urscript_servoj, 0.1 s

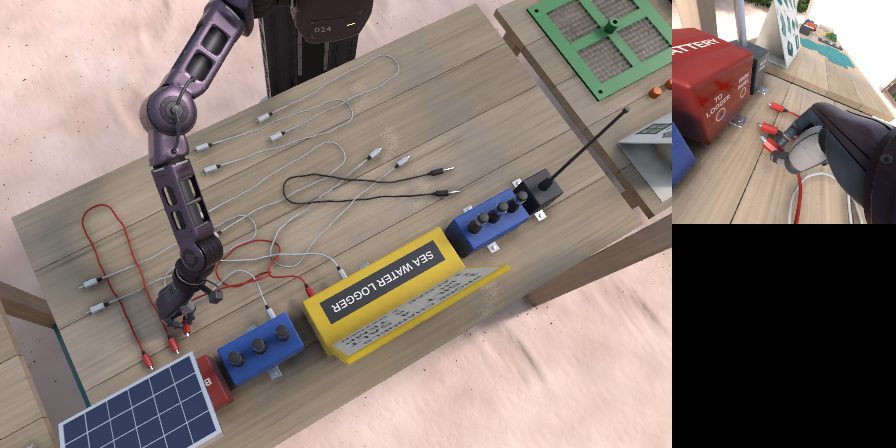R joints 89 47 -123 57 -121 50 -57, 631 -456 34, 37 6 -93, 17 -99 0, 1, tips 13 28 104, 14 47 105, 5 37 53, -8 34 48, -18 34 43. Torso joints 636. Base. Camera 860 -256 1231, -29 13 -95, 26 97 6
servoj([1.5583, 0.8118, -2.1405, 0.9969, -2.1033, 0.8706, -1.0015])
rq_move(252)
set_thumb([0.013, 0.028, 0.104])
set_index([0.014, 0.047, 0.105])
set_middle([0.005, 0.037, 0.053])
set_ring([-0.008, 0.034, 0.048])
set_little([-0.018, 0.034, 0.043])
set_torso([0.636])
set_base([0.000, 0.000, 0.0000])

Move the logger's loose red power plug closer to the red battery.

servoj([1.5187, 0.7815, -2.1389, 0.9763, -2.1170, 0.8583, -0.9634])
rq_move(255)
set_thumb([0.016, 0.049, 0.095])
set_index([0.017, 0.028, 0.095])
set_ring([-0.008, 0.035, 0.047])
